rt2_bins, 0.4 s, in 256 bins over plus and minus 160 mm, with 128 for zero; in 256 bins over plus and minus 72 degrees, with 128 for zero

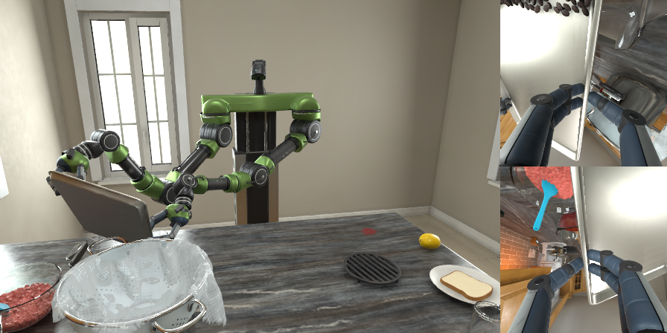R 658 -701 325, 85 -5 -53, 0 99 -11, 3, tips 0 -7 144, 12 13 146, -12 13 146. L 631 -468 146, 67 -68 -30, 49 71 -52, 3, tips 0 14 144, 12 -7 146, -12 -7 146. Camera 1602 -287 633, -95 14 -27, 15 99 -2

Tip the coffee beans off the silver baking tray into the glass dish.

0 107 126 135 128 116 124 255 128 128 128 128 128 128 128 128 128 132 125 135 128 115 124 254 128 128 128 128 128 128 128 128 128
